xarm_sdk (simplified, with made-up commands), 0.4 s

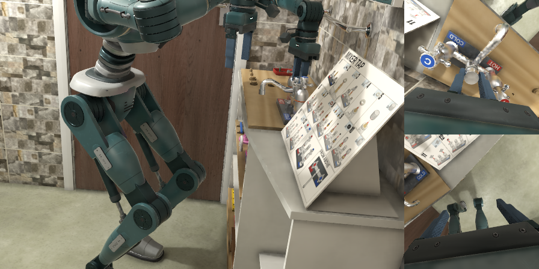R 397 -126 968, 0 0 -100, 0 -100 0, 110. L 510 162 872, -1 0 -100, -67 74 0, 31. Base. Camera 751 -1166 1204, -36 85 -38, 91 41 7
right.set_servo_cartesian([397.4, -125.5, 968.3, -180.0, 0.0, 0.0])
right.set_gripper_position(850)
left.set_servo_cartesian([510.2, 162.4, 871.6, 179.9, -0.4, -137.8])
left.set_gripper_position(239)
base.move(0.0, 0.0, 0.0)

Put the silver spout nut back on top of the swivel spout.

right.set_servo_cartesian([397.3, -125.2, 968.3, -180.0, 0.0, 0.0])
left.set_servo_cartesian([510.8, 164.1, 871.7, 180.3, 0.0, -108.4])
left.set_gripper_position(339)
